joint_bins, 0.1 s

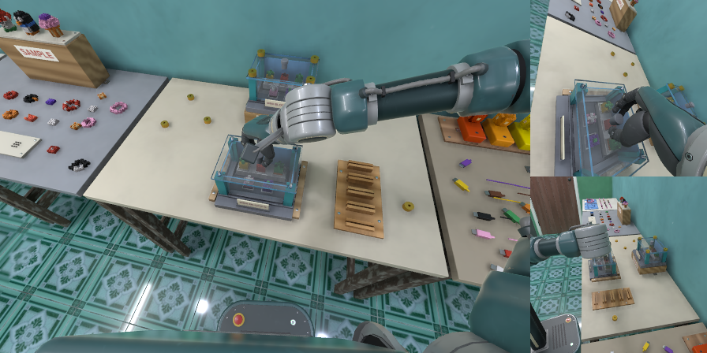R joints 111 36 -116 125 60 -45 62, 452 28 122, 2 1 -100, 73 68 2, 27, tips 15 26 124, 24 68 126, 7 68 125, -10 40 65, -22 39 59. Torso joints 613. Base. Head 2 57. Camera 123 0 542, 55 2 -84, 4 -100 0

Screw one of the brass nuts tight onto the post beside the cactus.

134 128 127 128 135 129 126 90 128 128 128 128 128 128 128 128 128 128 128 128 128 128 128 127 128 128 128 128 128
